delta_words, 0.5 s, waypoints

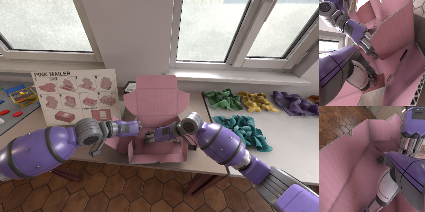R 14 511 270, -2 98 18, -100 -2 1, 96, tips 14 -37 105, 20 129 107, 6 130 108, -13 131 105. L -122 450 315, 2 75 66, -100 2 0, 0, tips 11 -36 124, 20 -49 125, 3 -49 125, -13 -49 122. Base. Head 0 43. Camera 1307, 0 68 73, 100 0 0

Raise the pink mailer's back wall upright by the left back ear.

R right 4 down 12 away 1 tipnear 1 cw 1 tipright 2t505500500i501500500m496495503r500500500 L left 1 down 24 near 10 tipnear 4 ccw 1t510477491i499511495m502506497r501505498 B500500500
